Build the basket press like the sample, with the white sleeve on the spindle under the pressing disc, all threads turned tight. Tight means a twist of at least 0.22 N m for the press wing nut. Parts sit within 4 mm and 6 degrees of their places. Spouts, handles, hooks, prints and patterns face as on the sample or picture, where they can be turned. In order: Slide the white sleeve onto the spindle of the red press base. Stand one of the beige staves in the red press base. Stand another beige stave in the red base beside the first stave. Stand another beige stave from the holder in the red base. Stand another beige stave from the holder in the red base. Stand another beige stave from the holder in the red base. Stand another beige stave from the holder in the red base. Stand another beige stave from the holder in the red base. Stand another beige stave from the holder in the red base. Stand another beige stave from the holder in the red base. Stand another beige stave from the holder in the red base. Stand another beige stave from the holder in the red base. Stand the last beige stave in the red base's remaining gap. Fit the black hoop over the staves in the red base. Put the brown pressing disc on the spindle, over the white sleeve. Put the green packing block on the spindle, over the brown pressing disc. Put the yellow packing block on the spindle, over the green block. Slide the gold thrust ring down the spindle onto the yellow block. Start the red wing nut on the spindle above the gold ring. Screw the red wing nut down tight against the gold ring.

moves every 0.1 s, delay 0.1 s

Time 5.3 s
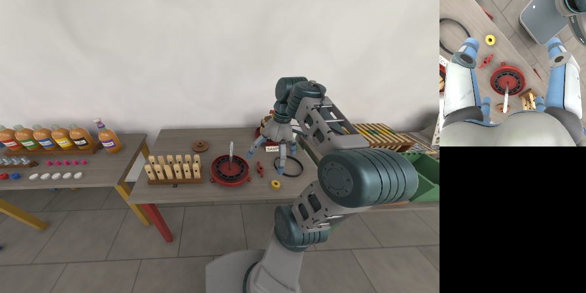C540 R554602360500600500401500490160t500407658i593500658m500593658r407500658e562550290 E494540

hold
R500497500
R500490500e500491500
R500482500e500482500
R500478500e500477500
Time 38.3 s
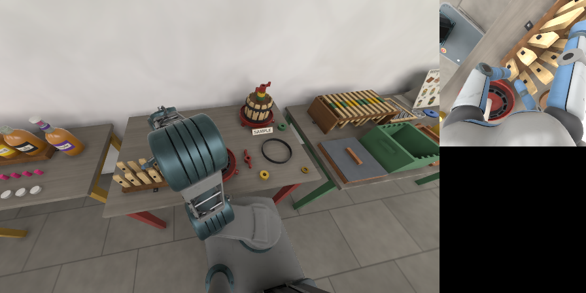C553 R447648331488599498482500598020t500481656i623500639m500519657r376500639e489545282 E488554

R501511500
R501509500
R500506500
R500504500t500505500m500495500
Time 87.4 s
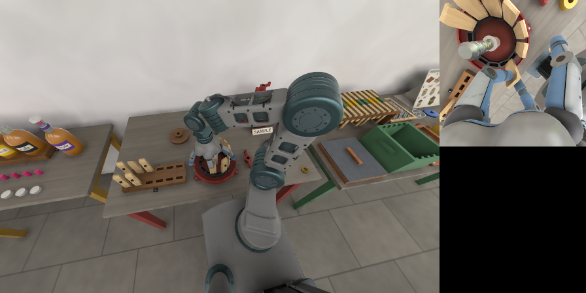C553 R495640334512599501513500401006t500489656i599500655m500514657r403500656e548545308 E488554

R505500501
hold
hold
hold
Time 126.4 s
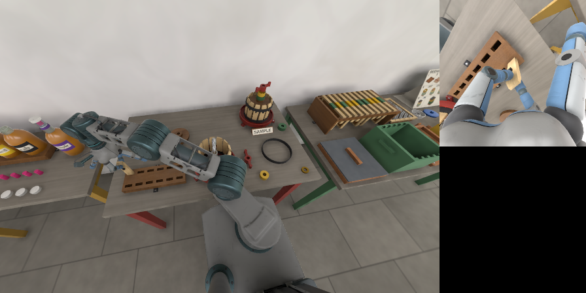C553 R380654337500600499483500598006t500489657i618500643m500514657r382500643e449583318 E488554

R502476500500501500500i493500505m500479487r507500505
R506470501500503499500i494500504r507500505
R519469503500509499500i493500504r507500505
R535472504500515500500i494500504r507500504
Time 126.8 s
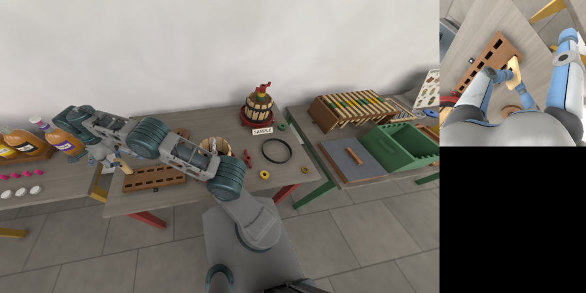C553 R381645337500600500484500599006t500489657i611500649m500514657r390500649e450580317 E488554

R551480507500521500500i494500504
R560488508500526500500i495500503e557464508
R563497508500531500500i498500501r504500502
R564501509499533499500
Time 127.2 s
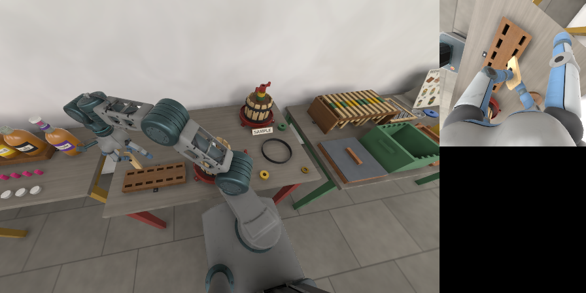C553 R400637340499600500513500599006t500489657i604500653m500514657r397500653e469565319 E488554

R564504509499534499500i499500500m500478487r504500502
R563506508499535499500
R564505508499536499500
R564504508499535499500i497500501r502500501
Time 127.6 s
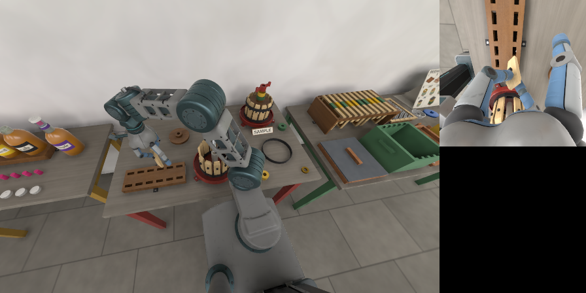C553 R427638344499600500559500580006t500489657i602500654m500514657r400500655e493554321 E488554

R563502508500533499500i496500502r502500501
R562500508500531499500
R557499508499526499500
R550500507499520499500
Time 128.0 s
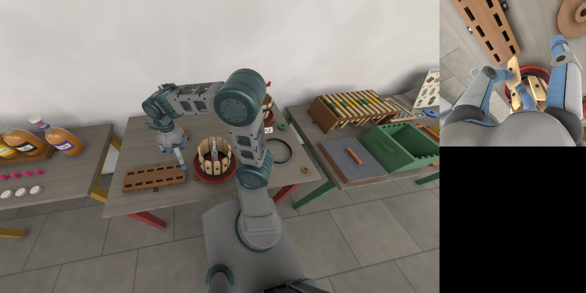C553 R453639347499600501590500543006t500489657i599500655m500514657r402500656e515547319 E488554

R539500506500514499500
R529500505500509499500
R520500504500506500500
R514501503500503500500
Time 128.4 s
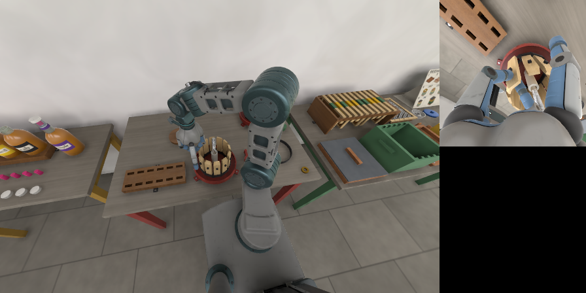C553 R471639350500600500598500521006t500489657i598500656m500514657r402500656e528545316 E488554

R507500501500501499500
hold
R499500500
hold
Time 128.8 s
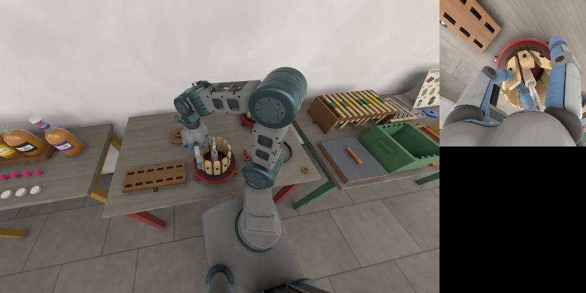C553 R475639350500600500598500518006t500489657i598500656m500514657r402500656e531545315 E488554

hold
R500503500
R500507500500500499500
R500510500
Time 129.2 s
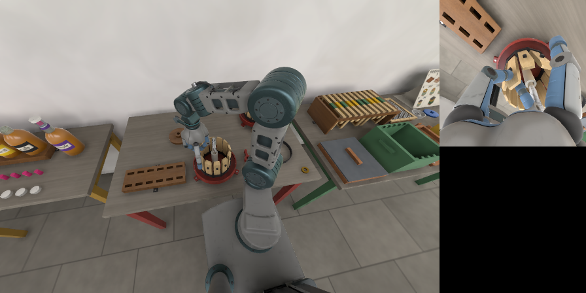C553 R475641350501600500598499518006t500489657i598500656m500514657r402500656e530545315 E488554

R499512500
R500514500
R500514500
R500511500
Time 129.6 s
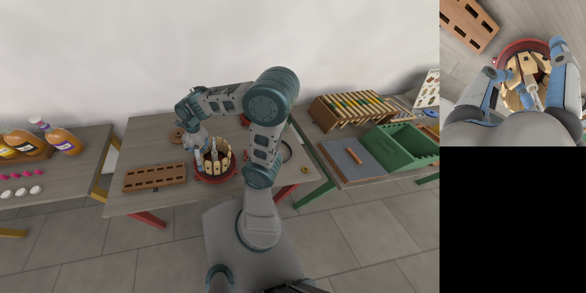C553 R474646350501600500598499518006t500489657i598500656m500514657r402500656e527545317 E488554

R500508500
R500505500
hold
hold
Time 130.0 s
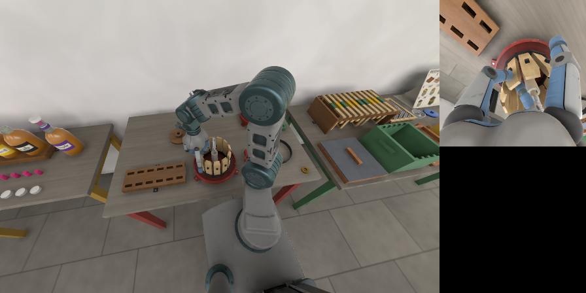C553 R474648350501600500598499518007t500488657i598500656m500514657r402500656e526546318 E488554

hold
Rt500510495m500483490
R500499500t500503498m500494497
Rt500499500m500501500
R500498500t500497500m500503500
R500492500t500495500m500505500
R500483500t500492500i513500493m500507500r487500493e509499498
R501467500i515500491m500504500r481500488e515498495
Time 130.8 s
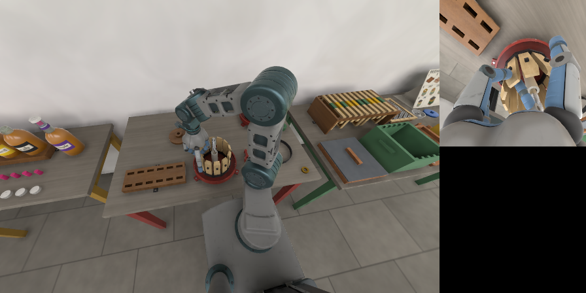C553 R474646350501600500598499518015t500484657i598500656m500518657r402500656e527546317 E488554

R503452499t500496500i515500491r481500487
R506441498i513500490r485500489
R511438497i512500490r490500492
R520444497i510500492
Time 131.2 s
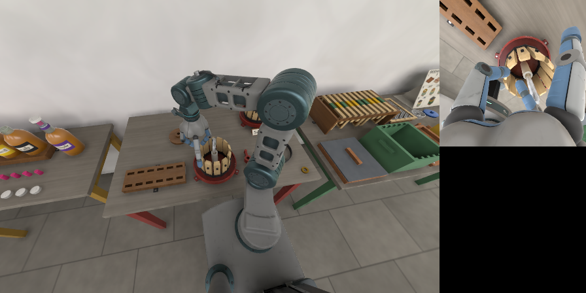C553 R476625350500600501598499518023t500479657i616500645m500521657r381500642e535545313 E488554

R530454497r497500497
R543470500
R554486505
R560502511
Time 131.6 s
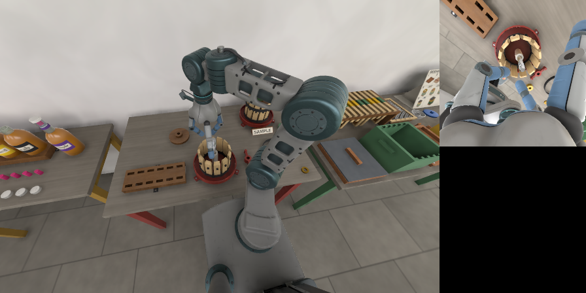C553 R491609349500600501598500518023t500479657i624500638m500521657r377500638e546545307 E488554

R562514516
R560522518
R559526519
R556531519e512498494
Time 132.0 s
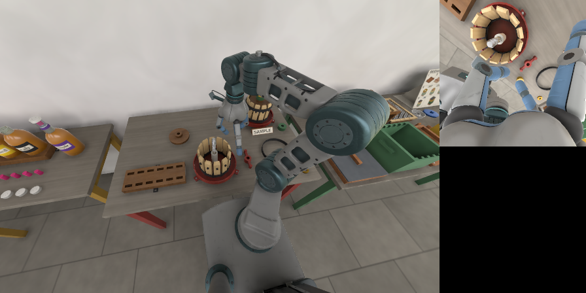C553 R516615356500600500598500518023t500479657i624500638m500521657r376500638e557546298 E488554

R555534518500500500500
R553537517
R551540516
R549543515
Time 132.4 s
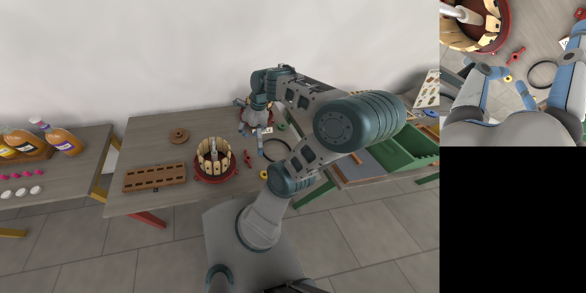C553 R542632364500600499598500518023t500479657i624500638m500521657r376500638e561544299 E488554

R549544514
R548546512
R547547512
R546547512
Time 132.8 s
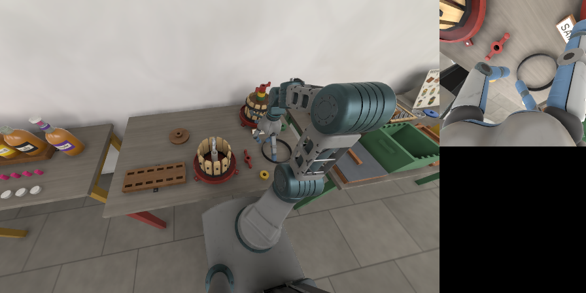C553 R563652369500600499598500518023t500479657i624500638m500521657r376500638e564546311 E488554

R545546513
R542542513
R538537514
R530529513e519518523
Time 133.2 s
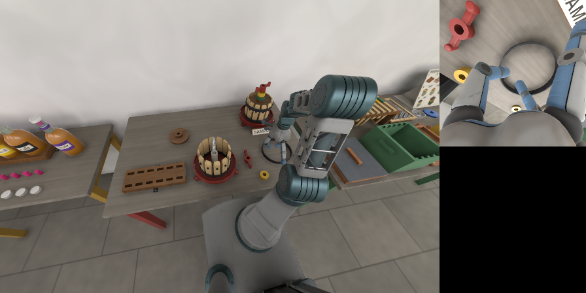C553 R580669375500600499598500518023t500479657i624500638m500521657r376500638e572552326 E488554

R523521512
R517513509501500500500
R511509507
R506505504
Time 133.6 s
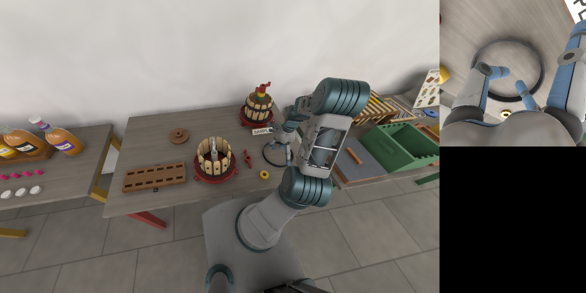C553 R588676378500600499598501518023t500479657i624500638m500521657r376500638e577557331 E488554

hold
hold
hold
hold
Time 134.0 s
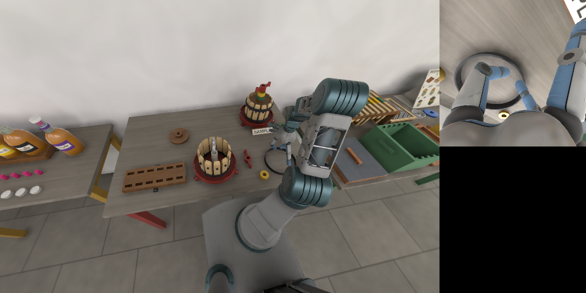C553 R589677379500600500598500518023t500479657i624500638m500521657r376500638e578558332 E488554

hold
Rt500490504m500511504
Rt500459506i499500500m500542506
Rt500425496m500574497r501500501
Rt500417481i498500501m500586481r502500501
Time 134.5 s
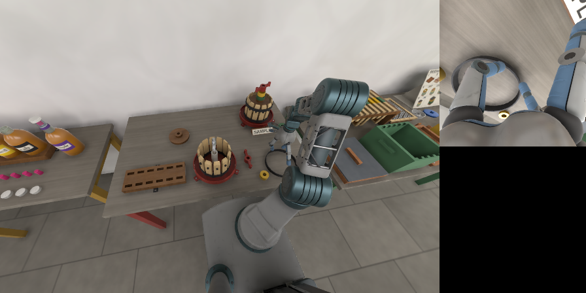C553 R589677379500600500598500518097t500440663i623500639m500556664r376500638e578558332 E488554

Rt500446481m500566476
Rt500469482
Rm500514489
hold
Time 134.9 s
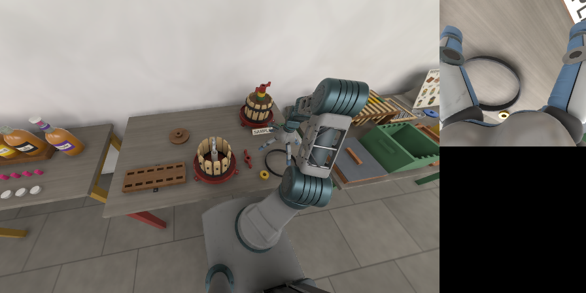C553 R589677379500600500598500518160t500382642i622500639m500619642r378500639e578558332 E488554

Rt500503502i496500503m500497501r504500503
R500500494t500513509i487500509m500488508r513500509
R500500487t500512508i487500508m500488508
R501499474t500509506i490500506m500495503r510500507
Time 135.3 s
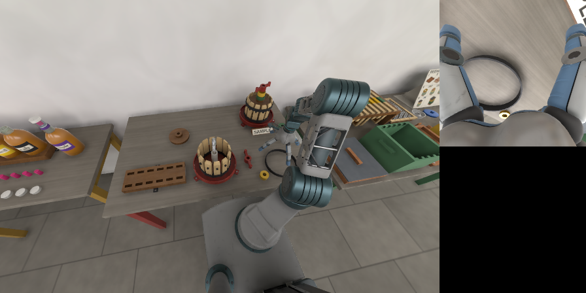C553 R589677377500600500598500518160t500386645i615500644m500615644r385500644e578557331 E488554

R502499463t500502500i499500499m500498500r501500499
R503500462t500502501i498500501m500497502r503500501
R502500467r502500501
R501500477
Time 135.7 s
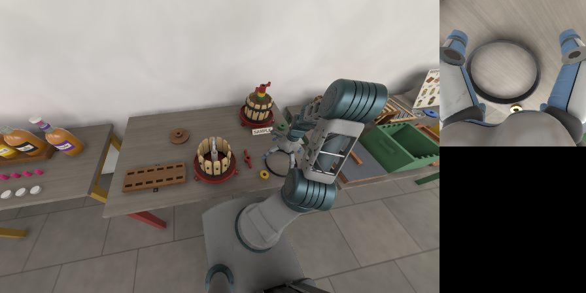C553 R590676363500600500598500518160t500392648i609500647m500609647r391500647e578553323 E488554

R501500485
R501500492
hold
hold
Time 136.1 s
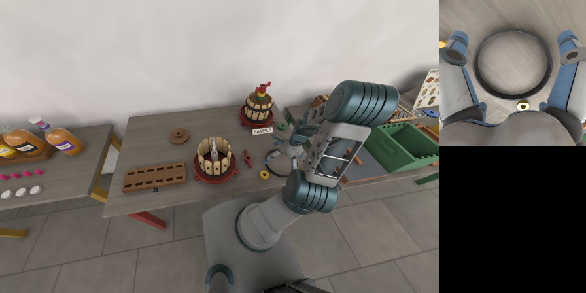C553 R590676357500600500598500518160t500393649i608500648m500607649r393500649e579552318 E488554

hold
R500505501t500501501m500498501r501500501
R500510501t500505503i494500504m500492504r507500504
R500513500t500503502i497500503m500497502r503500502
R500513500t500504502i495500503m500494503r506500503
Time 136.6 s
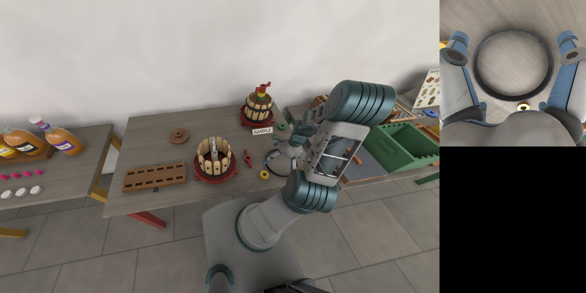C553 R590678358500600500598500518160t500394650i607500649m500605650r394500650e579553320 E488554

R500510500t500504502i497500502m500499501r503500502
R500507500t500511506i488500506m500491506r510500506
Ri490500506
Rt500498499i499500501m500500499r501500500
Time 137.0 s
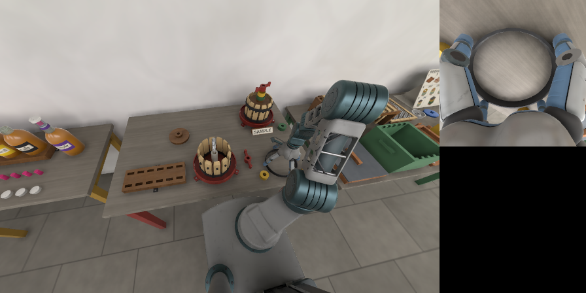C553 R590683358500600500598500518160t500400653i601500653m500600653r400500653e580555324 E488554

Rt500503501i491500503m500491503r509500503
Rt500510503i481500506m500481506r519500506
R500499500t500514505i477500507m500478507r523500508
R499494500
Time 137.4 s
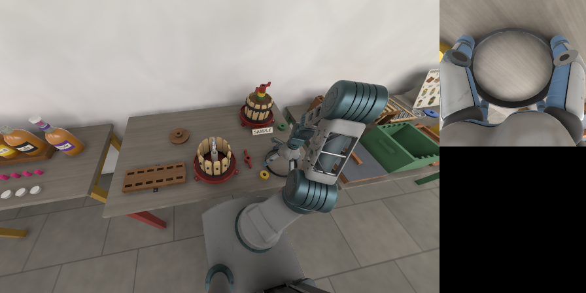C553 R590683358500600500598500518160t500401654i598500654m500598654r402500654e580555324 E488554

R498485500
R491470499r522500507
R484458499
R475449498
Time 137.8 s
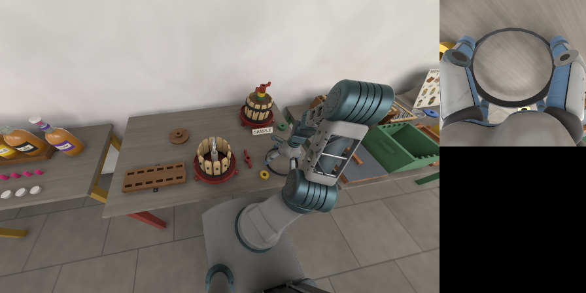C553 R589677357500600500598500518160t500402654i598500654m500598654r402500654e578551319 E488554

R469446498e481485455
R465446498e484490456
R463448498e487495461
R460450500
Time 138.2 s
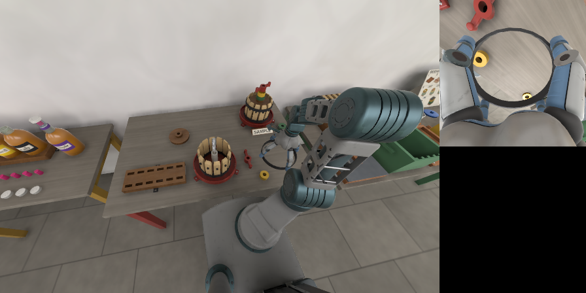C553 R575653356500600500598500518160t500402654i598500654m500598654r402500654e568545296 E488554

R457451500
R455454499
R452456500
R449460500
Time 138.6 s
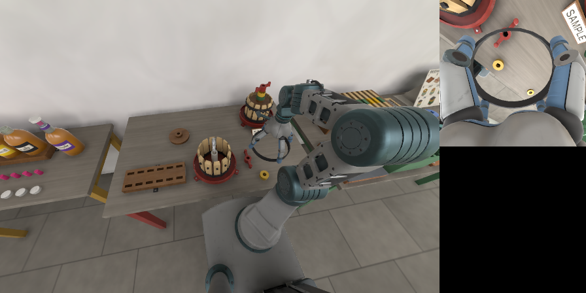C553 R557633356500600500598500518160t500402654i598500654m500598654r402500654e566545287 E488554

R446464500
R443470500
R441476500
R438485500e487498524
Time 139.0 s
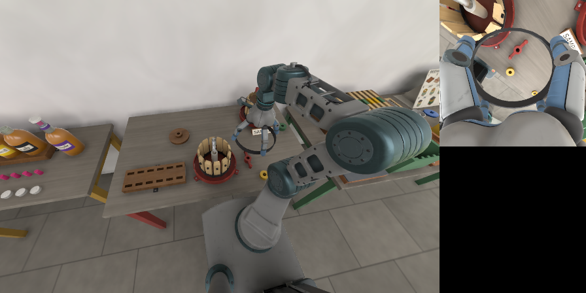C553 R537620356500600500598500518160t500402654i598500654m500598654r402500654e564546289 E488554

R437494499e483497528
R439507498
R442518497i479499507m499480507r521499507
R451527497
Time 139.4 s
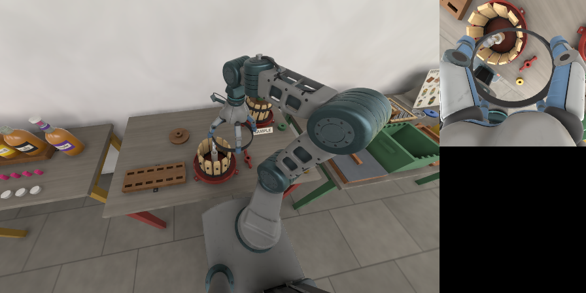C553 R511618355501600500598499518160t500402654i598500654m500598654r402500654e557545300 E488554

R463530497i479499507m499480507r521499507
R477530498i479499507m499480507r521499507
R488527499i479499507m499480507r521499507
R496519499i480499507m499480507r521499507
